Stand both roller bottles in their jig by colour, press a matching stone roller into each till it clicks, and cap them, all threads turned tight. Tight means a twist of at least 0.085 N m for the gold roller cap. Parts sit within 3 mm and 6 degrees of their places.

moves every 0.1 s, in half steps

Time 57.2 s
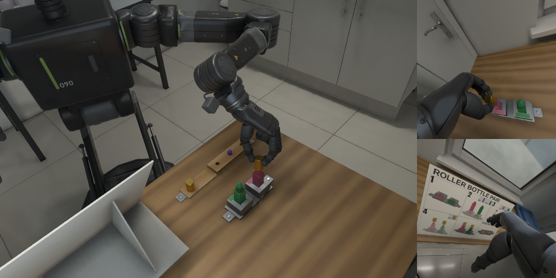C543 R400588343500600500536500407096t515488623i521606624m504606625r487607622l472604602e315561354 L520631373496598480404502527014t515469624i524439626m506441625r490457556l478458551e530592461

L498504496505500499500t501489496m500504498
L495502492511500497500t501489497i498507498
L495500490518500494500t501486496i498508497m500505498
L495500490522500495500t502482494i498510496m500507497
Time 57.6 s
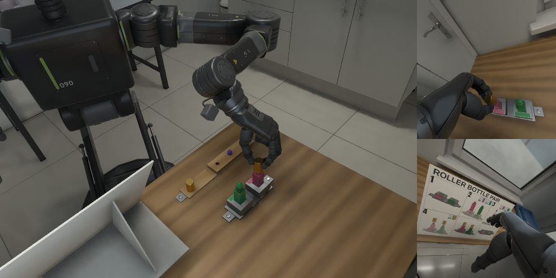C543 R400588343500600500536500407096t515488623i521606624m504606625r487607622l472604602e315561354 L520632372498599487404502527014t515469624i524439625m506441625r490457556l478458551e530593457

L495500492520500494500t502481494i498511496e494492459
L497502498515500495500m500508496
L499502502t502480493
L499502502503500499500
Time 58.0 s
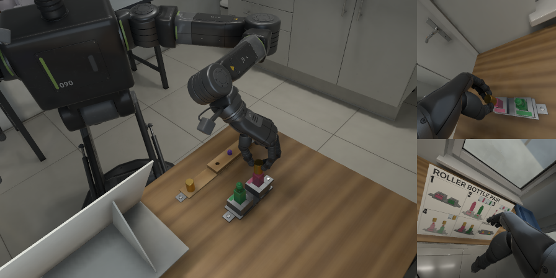C543 R399588343500600500536500407096t515488623i521606624m504606625r487607622l472604602e315561354 L519633371501600497404502527014t515468624i524439625m506441625r490457556l478458551e529592451

L499498502t502481493
Li498512496
hold
hold
L499498502500526500500
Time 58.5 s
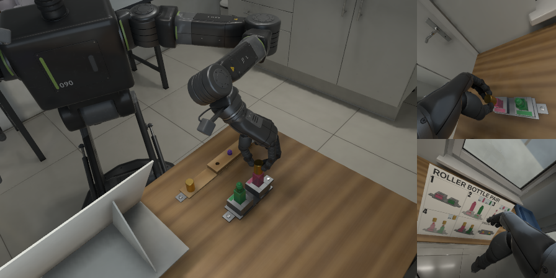C543 R400588343500600500536500407096t515488623i521606624m504606625r487607622l472604602e315561354 L519633371501600498404502528013t515468624i524439625m506441625r490457556l478458551e529592451

L499498502500556500500
L501498503500586500500
L501498503500602500500
L501498503500606500500
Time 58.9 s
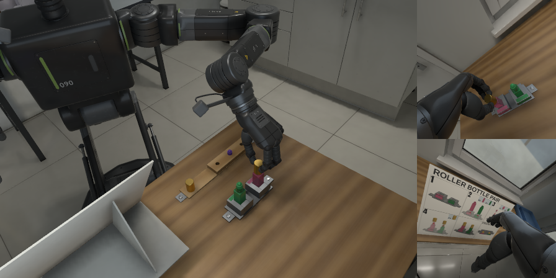C543 R400588343500600500536500407096t515488623i521606624m504606625r487607622l472604602e315561354 L520633371500600498429501571013t516468624i524439625m506441625r490457556l478458551e530591464

L502498501497604501500
L500498500497598501500
L500498500499594502500
L500498500499590502500
